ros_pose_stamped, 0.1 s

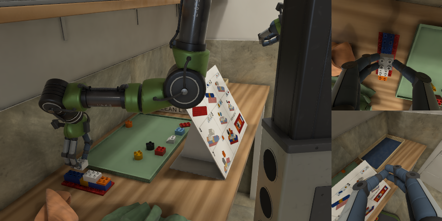R 480 -85 371, 79 26 -56, 28 -96 -6, 0, tips 0 -4 145, 12 4 146, -12 5 146. L 190 587 81, -7 5 -100, 91 -41 -9, 25, tips 0 20 144, 12 -23 146, -12 -23 146. Base. Camera -579 347 544, 93 -4 -38, -6 -100 -4
right_pose: {position: {x: 0.4796, y: -0.0852, z: 0.3711}, orientation: {x: -0.877, y: -0.108, z: -0.459, w: 0.092}}
right_gripper: {position: 0.0000}
right_thumb: {thumb_x: 0.0000, thumb_y: -0.0040, thumb_z: 0.1446}
right_index: {index_x: 0.0115, index_y: 0.0044, index_z: 0.1462}
right_middle: {middle_x: -0.0115, middle_y: 0.0051, middle_z: 0.1460}
left_pose: {position: {x: 0.1897, y: 0.5870, z: 0.0810}, orientation: {x: -0.838, y: -0.543, z: 0.016, w: 0.042}}
left_gripper: {position: 0.0254}
left_thumb: {thumb_x: 0.0000, thumb_y: 0.0197, thumb_z: 0.1437}
left_index: {index_x: 0.0115, index_y: -0.0227, index_z: 0.1461}
left_middle: {middle_x: -0.0115, middle_y: -0.0228, middle_z: 0.1461}
base: {forward: 0.0000, left: 0.0000, turn_left: 0.000}

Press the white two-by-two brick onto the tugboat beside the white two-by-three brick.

right_pose: {position: {x: 0.4798, y: -0.0851, z: 0.3710}, orientation: {x: -0.877, y: -0.108, z: -0.459, w: 0.093}}
right_thumb: {thumb_x: 0.0000, thumb_y: -0.0028, thumb_z: 0.1442}
right_index: {index_x: 0.0115, index_y: 0.0040, index_z: 0.1461}
right_middle: {middle_x: -0.0115, middle_y: 0.0037, middle_z: 0.1458}
left_pose: {position: {x: 0.1842, y: 0.5876, z: 0.0773}, orientation: {x: -0.850, y: -0.525, z: 0.024, w: 0.038}}
left_gripper: {position: 0.0105}
left_thumb: {thumb_x: 0.0000, thumb_y: -0.0044, thumb_z: 0.1328}
left_index: {index_x: 0.0115, index_y: -0.0027, index_z: 0.1387}
left_middle: {middle_x: -0.0115, middle_y: -0.0027, middle_z: 0.1387}
base: {forward: 0.0000, left: 0.0001, turn_left: 0.000}
